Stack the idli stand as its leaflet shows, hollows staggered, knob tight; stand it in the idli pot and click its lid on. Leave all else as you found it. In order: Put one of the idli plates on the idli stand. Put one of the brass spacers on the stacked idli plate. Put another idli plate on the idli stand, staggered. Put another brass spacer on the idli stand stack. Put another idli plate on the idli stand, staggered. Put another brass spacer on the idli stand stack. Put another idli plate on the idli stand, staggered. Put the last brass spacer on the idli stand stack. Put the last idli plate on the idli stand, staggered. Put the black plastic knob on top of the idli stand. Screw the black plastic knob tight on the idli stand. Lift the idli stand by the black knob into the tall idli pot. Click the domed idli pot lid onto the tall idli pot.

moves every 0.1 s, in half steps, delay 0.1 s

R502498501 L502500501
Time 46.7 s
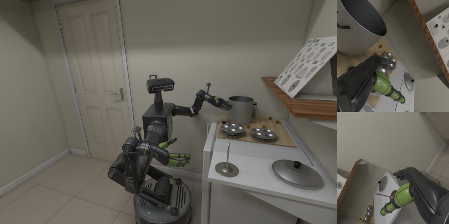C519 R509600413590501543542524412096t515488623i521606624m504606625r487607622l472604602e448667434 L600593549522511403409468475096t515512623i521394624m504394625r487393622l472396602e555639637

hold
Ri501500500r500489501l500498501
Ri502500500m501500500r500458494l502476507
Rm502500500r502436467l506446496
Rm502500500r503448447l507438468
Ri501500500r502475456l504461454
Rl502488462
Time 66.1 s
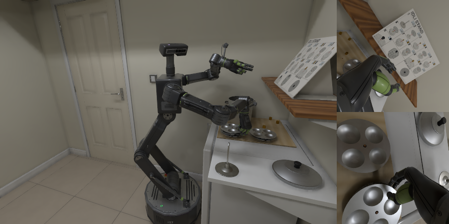C519 R622632516478587545537550422016t515531624i523563625m506563626r490540566l479539560e566581462 L616523508527511404410468471038t515480624i524426625m506426626r490460567l479461560e591547611

R496496507503500502500
R497496505511500505500
R498494503519500507500
R497494501524500511500
R498492499527502513500
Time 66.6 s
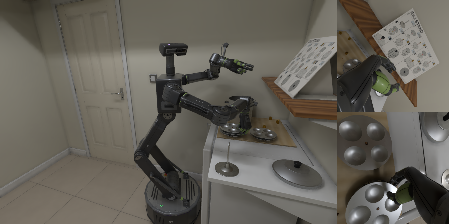C519 R622631518476582552535557426017t515531624i523563625m506563626r490540566l479539560e565582461 L616523508527511404410468471038t515480624i524426625m506426626r490460567l479461560e591547611

R500492500531502515500
R499494502529500514500
R499494502526500512500
R499494502516500505500
hold
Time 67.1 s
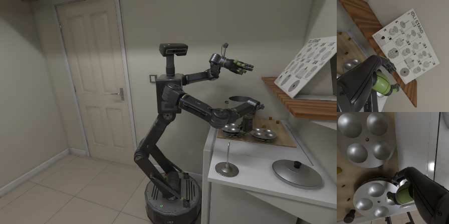C519 R621629518467564569527577442017t515531624i523563625m506563626r490540566l479539560e563584460 L616523507527511404410468471038t515480624i524426625m506426626r490460567l479461560e591547611

R496496502500500500500
Rm501499499
Rt500505500i500496500m500494499
R498498503503500502500m500499499
R497498505505500503500t500505500i500496500
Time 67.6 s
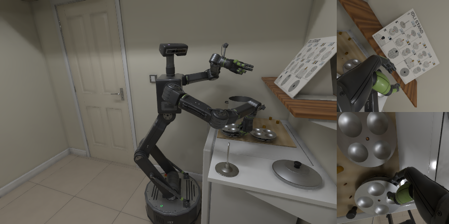C519 R621629518466560572526580446013t515533624i523561625m506561625r490540566l479539560e562585459 L616523508527511404410468471038t515480624i524426625m506426626r490460567l479461560e591547611

R498500503503500502500t500504500i500495500m500502500
R500504500t500504500
R498504499t500504500i500501500
R498502499t500504500
R498498499502500501500t500504500
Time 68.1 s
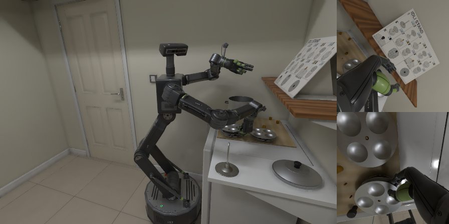C519 R621630518465558574524582448006t515539624i524558626m506562625r490540566l479539560e562586460 L616523508527511404410468471038t515480624i524426625m506426626r490460567l479461560e591547611

R499494502505500503500t500505498i499494499m500497499r500500499l500500499
R499490502513500506500t502515494i498488497m500492497r500500497l501500498
R499488502521500508500t503523487i497484494m499488494l501500497
R499486502526502512500t503525486i497485493m499489494r500500497
R499482502529502514500t503524487i497484493m499489495r500500497l501500497
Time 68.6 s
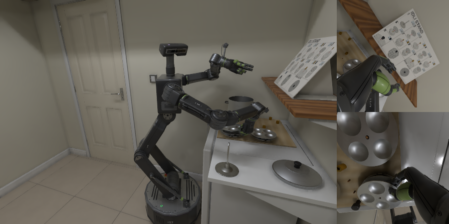C519 R622628518462546580520589458000t515545622i523556625m506558623r490540564l479539557e562586460 L616523508527511404410468471038t515480624i524426625m506426626r490460567l479461560e591547611

R499480502529500514500r500500497
R497478501529500511500m500490496r500500497l501501498
R499474502529500511500i499485494r500500497l500500498
R497474501526500512500
R499474502521500511500t504525487m499492497r499501497l500500498
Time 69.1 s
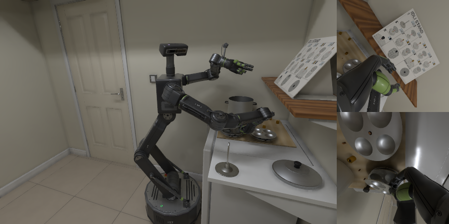C519 R622622518458518589508598483000t515544623i523555625m506557623r491540559l479539554e563588462 L616523507527511404410468471038t515480624i524426625m506426626r490460567l479461560e591547611

R499478502516500508500
R498486503510500504500
R496494502m500491496r500501499l500501499
hold
hold
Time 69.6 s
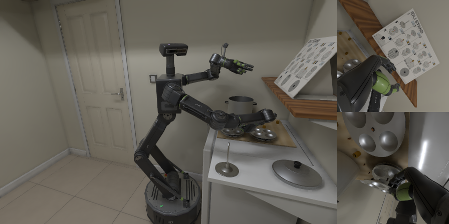C519 R621618518457507590503600493000t515544623i524555625m506557623r490541557l479540552e564589464 L616523508527511404410468471038t515480624i524426625m506426626r490460567l479461560e591547611

R478474498502506501500r500501499l500501499
R454450494501512503500
R434430489499516502500
R423418487499516502500
R418412484501518503500
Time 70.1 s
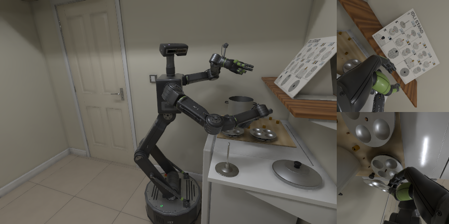C519 R611607516466507594502600493000t515544623i524555625m507557623r490542556l478541551e555589453 L616523507527511404410468471038t515480624i524426625m506426626r490460567l479461560e591547611

R417412481501520503500
R416422468502520504500
R414434453502522504500
R414452434502530504500
R418468420504536505500
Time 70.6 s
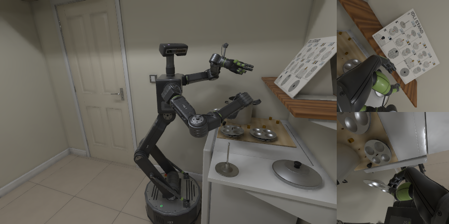C519 R590587507486506599498600494000t515544623i524554625m507557623r490542556l478541551e531582433 L616523508527511404410467471038t515480624i524426625m506426626r490460567l479461560e591547611

R428482416505536503500
R435492419503532502500
R437494417502530504500e377352507
R435494412502532504500
R435494404503536502500
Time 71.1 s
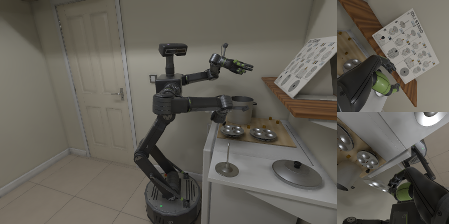C519 R572585483518503598493600499000t515544623i524555625m507557623r490542556l478541551e492550425 L616523507527511404410468471038t515480624i524426625m506426626r490460567l479461560e591547611

R436498403503538502500
R446500399503536502500
R458502395503532502500
R473506393502526501500
R487510390502524501500
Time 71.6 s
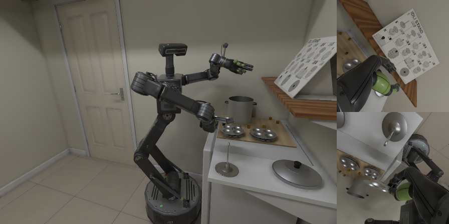C519 R559586454549501587492600504000t515544623i524554625m507557623r490542556l478541551e471530436 L616523508527511404410468471038t515480624i524426625m506426626r490460567l479461560e591547611

R497510394502522501500t505526486r499501500
R503512398502520501500
R504510415502518501500
R503506436502514501500
R501502465502508501500
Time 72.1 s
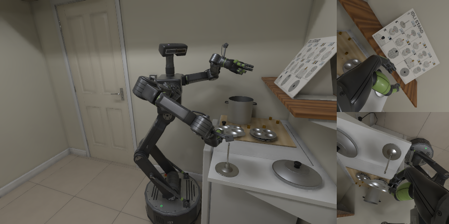C519 R560589428564500577492599507000t516544623i524555625m507557623r490543556l478541551e473534433 L616523507527511404410468471038t515480624i524426625m506426626r490460567l479461560e591547611

R501500491500504500500
hold
R498496503
hold
R498514499502500497500
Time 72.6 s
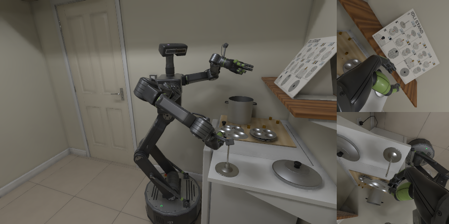C519 R560590423567500574491599508000t516544623i524555625m507557623r489543556l478541551e474535432 L616523508527511404410468471038t515480624i524426625m506426626r490460567l479461560e591547611

R497538498506500494500
R498546496509500494500
R498540496508500495500
R498532499
R496526502
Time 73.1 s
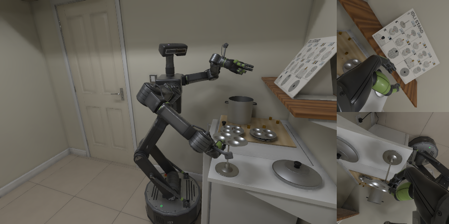C519 R560600421566494574495599513000t516544623i524555625m507557623r489543556l478541551e477541429 L616523507527511404410468471038t515480624i524426625m506426626r490460567l479461560e591547611

R496518502
R498510503
R498506503
R499506502
R497504501
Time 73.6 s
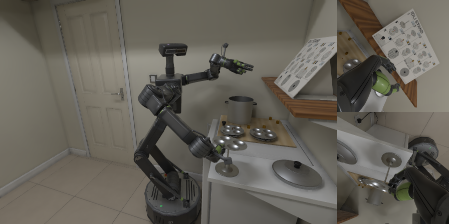C519 R560604421567494574495599513000t516544623i524555625m507557623r489543556l478541551e479543428 L616523508527511404410468471038t515480624i524426625m506426626r490460567l479461560e591547611

R496502500
R497502501
R499504502
hold
R499498502501502498500
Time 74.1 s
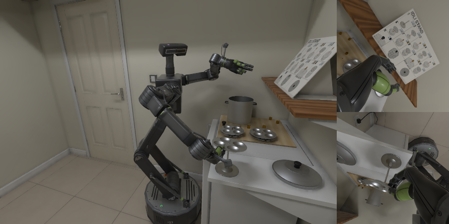C519 R560606421566494574495599513000t516544623i524555625m507557623r489543556l478541551e480544428 L616523508527511404410468471038t515480624i524426625m506426626r490460567l479461560e591547611

hold
hold
hold
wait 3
R498498503497502501500
R498500506496506500500
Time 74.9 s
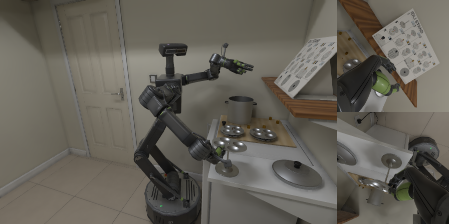C519 R560606421567493574495599513000t516544623i524555625m507557623r489543556l478541551e480544428 L616523507527511404410468471038t515480624i524426625m506426626r490460567l479461560e591547611

R498504506494504501500
R498506503496502502500i496485494m499492497
R499508502498500503500
R501510503498500503500
hold
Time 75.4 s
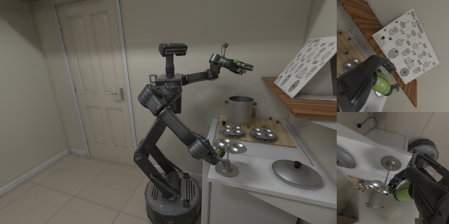C519 R560609421569498572493599510000t515544623i523555625m506557623r489543556l478541551e479543428 L616523508527511404410468471038t515480624i524426625m506426626r490460567l479461560e591547611

hold
hold
R498516503498500499500
R498538503497502501500
R499554502497502501500
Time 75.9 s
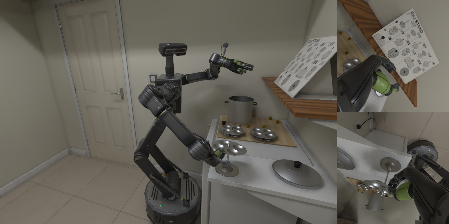C519 R560612421569499572493599508000t515544623i523555625m506557623r489543556l478541551e480544428 L616523508527511404410468471038t515480624i524426625m506426626r490460567l479461560e591547611

R499560502497502501500
R499562502496502502500
R499558502496504502500
R498546503
R498530503497502501500
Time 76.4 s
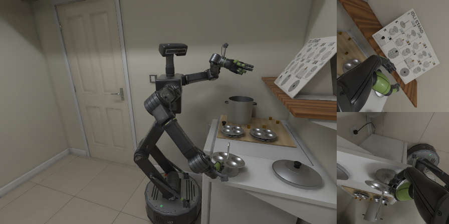C519 R561628421570502571491599506000t515544623i523555625m506557623r489543556l478541551e485550426 L616523507527511404410468471038t515480624i524426625m506426626r490460567l479461560e591547611

R497514501
hold
hold
hold
Rt502514494i498492497m500496499
R499494502t500501500i500499500m500499500
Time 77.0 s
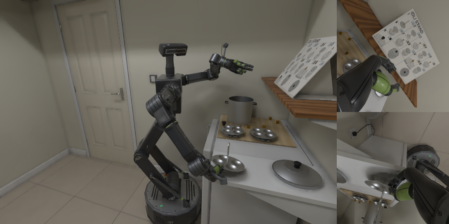C519 R560632421571503571491599505000t515544623i523555625m506557623r489543556l478541551e487552425 L616523508527511404410468471038t515480624i524426625m506426626r490460567l479461560e591547611

Rt500498500i500502500m500502500
R496494500t500496500i500504500m500504500
R492496497t500492500i500508500m500508501r500499502l500499501
R486498491t500490500i500507500m500508501r500499504l501498505
R478498479t500492501i500504500
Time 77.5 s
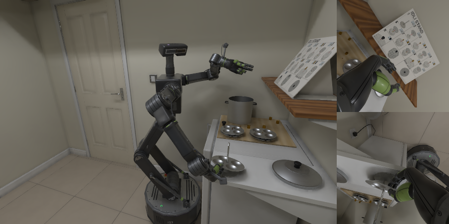C519 R560632420571503570491599505006t515539623i523559625m506561624r489543556l478541551e487552425 L616523508527511404410468471038t515480624i524426625m506426626r490460567l479461560e591547611

R470498465r500499506
R482498453m500499501l500500502
R499498445m500496501r500499504l500500502
R513498449i501499500r500499503
R519500460r500500502l501500502
